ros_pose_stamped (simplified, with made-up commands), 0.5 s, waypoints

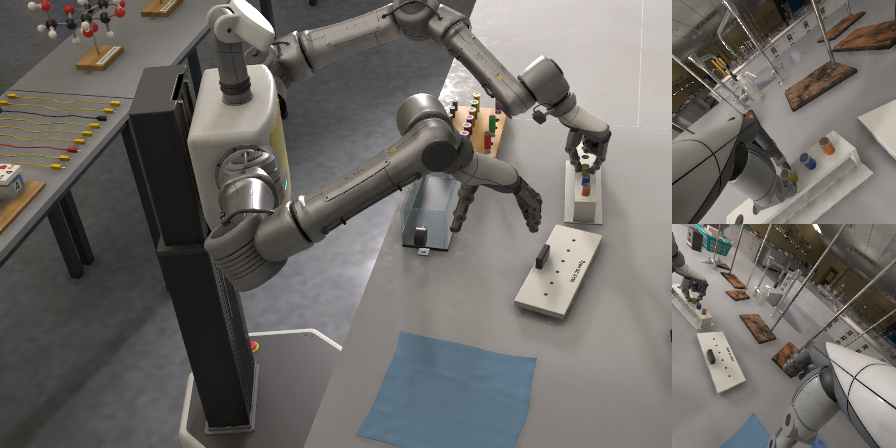R 521 -499 303, 0 0 -100, 100 0 0, 104, tips 9 -10 133, 25 112 135, 7 113 135, -11 113 131. L 800 -58 80, 0 0 -100, -95 30 0, 4, tips 16 -36 134, 18 -63 136, 7 -49 68, -11 -47 60. Base. Camera 331 -1611 1184, -5 79 -61, 100 -1 -9
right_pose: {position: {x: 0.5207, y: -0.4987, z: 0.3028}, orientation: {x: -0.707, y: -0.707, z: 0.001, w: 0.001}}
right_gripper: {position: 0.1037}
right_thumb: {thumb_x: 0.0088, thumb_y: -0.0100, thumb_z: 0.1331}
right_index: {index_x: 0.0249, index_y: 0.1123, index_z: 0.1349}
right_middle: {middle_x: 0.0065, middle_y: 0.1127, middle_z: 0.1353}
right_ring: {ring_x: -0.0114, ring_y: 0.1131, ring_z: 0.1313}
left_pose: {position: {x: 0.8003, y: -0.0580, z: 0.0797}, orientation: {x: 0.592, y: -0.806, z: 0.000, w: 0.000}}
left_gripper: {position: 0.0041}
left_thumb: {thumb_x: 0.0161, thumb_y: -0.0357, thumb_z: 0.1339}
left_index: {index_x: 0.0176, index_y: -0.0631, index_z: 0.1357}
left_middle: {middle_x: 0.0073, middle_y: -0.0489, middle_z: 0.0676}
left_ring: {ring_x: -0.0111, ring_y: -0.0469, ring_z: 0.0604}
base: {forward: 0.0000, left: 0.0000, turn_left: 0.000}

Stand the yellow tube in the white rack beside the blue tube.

right_pose: {position: {x: 0.5208, y: -0.4985, z: 0.3028}, orientation: {x: -0.707, y: -0.707, z: 0.001, w: 0.001}}
left_pose: {position: {x: 0.8008, y: -0.0582, z: 0.0867}, orientation: {x: 0.592, y: -0.806, z: 0.000, w: 0.000}}
left_gripper: {position: 0.0085}
left_thumb: {thumb_x: 0.0153, thumb_y: -0.0311, thumb_z: 0.1341}
left_index: {index_x: 0.0171, index_y: -0.0675, index_z: 0.1359}
left_middle: {middle_x: 0.0072, middle_y: -0.0486, middle_z: 0.0681}
left_ring: {ring_x: -0.0110, ring_y: -0.0463, ring_z: 0.0603}
base: {forward: -0.0001, left: -0.0001, turn_left: 0.000}
